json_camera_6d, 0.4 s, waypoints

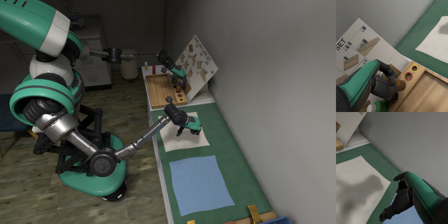R 107 97 884, -4 65 76, 94 -22 24, 72, tips 15 -12 123, 15 105 124, 6 44 75, -10 40 66, -22 39 60. L 72 -182 1169, 0 64 77, -99 -10 7, 19, tips 15 -29 124, 24 -62 125, 7 -63 125, -10 -43 56, -22 -41 51. Base. Camera 863, 5 -65 -76
{"right": {"position": [0.107, 0.097, 0.884], "rotation": [-0.327, -0.724, 0.608, 0.944, -0.222, 0.244], "gripper": 0.072, "thumb": [0.015, -0.012, 0.123], "index": [0.015, 0.105, 0.124], "middle": [0.006, 0.044, 0.075], "ring": [-0.010, 0.040, 0.066], "little": [-0.022, 0.039, 0.060]}, "left": {"position": [0.072, -0.182, 1.169], "rotation": [-0.121, 0.760, -0.639, -0.993, -0.096, 0.074], "gripper": 0.019, "thumb": [0.015, -0.029, 0.124], "index": [0.024, -0.062, 0.125], "middle": [0.007, -0.063, 0.125], "ring": [-0.010, -0.043, 0.056], "little": [-0.022, -0.041, 0.051]}, "base": [0.000, 0.000, 0.000]}

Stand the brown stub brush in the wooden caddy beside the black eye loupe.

{"right": {"position": [0.107, 0.097, 0.884], "rotation": [-0.327, -0.724, 0.608, 0.944, -0.222, 0.243], "gripper": 0.072, "thumb": [0.015, -0.012, 0.123], "index": [0.015, 0.106, 0.124], "middle": [0.006, 0.043, 0.075], "ring": [-0.010, 0.040, 0.066], "little": [-0.021, 0.039, 0.060]}, "left": {"position": [0.071, -0.175, 1.176], "rotation": [-0.124, 0.761, -0.637, -0.992, -0.091, 0.084], "gripper": 0.003, "thumb": [0.017, -0.041, 0.121], "index": [0.023, -0.057, 0.124], "middle": [0.006, -0.056, 0.122], "ring": [-0.010, -0.044, 0.056], "little": [-0.022, -0.041, 0.051]}, "base": [0.000, 0.000, 0.000]}
